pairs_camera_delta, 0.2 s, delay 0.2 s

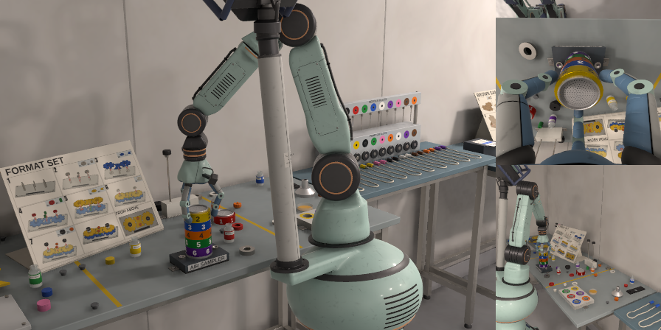R -135 127 1565, 2 96 27, -100 4 -8, 73, tips 0 -43 146, 39 22 146, -39 23 146. Base. Camera 1539, -2 -96 -27

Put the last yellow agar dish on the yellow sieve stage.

position x=+1 y=-16 z=-3 grip=+9 thumb thumb_x=+0 thumb_y=-6 thumb_z=+0 index index_x=+4 index_y=+3 index_z=+0 middle middle_x=-3 middle_y=+2 middle_z=+0 | base forward=+0 left=+0 turn_left=+0.0
